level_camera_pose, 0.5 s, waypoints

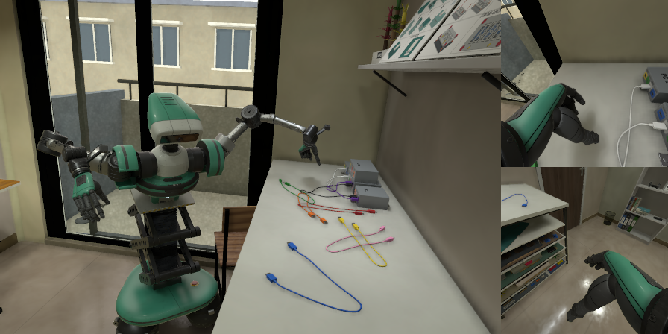R -479 496 1057, 45 88 11, 20 1 -98, 96, tips 15 -12 123, 21 106 124, 4 106 125, -13 107 122, -28 104 102. L 358 455 1686, 43 89 15, 35 -1 -94, 45, tips 15 -4 126, 15 -84 125, 7 -44 74, -10 -40 66, -22 -39 59. Base. Camera 568, 2 29 96, 100 -5 0
R380624514545588511520501402096t500500500i500500500m500500500r500500500l500500500 L590614671543589515535499406045t500500500i500500500m500500500r500500500l500500500 B500500500

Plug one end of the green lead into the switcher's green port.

L575617667530592526565499424024t500485498i500517500l501500500
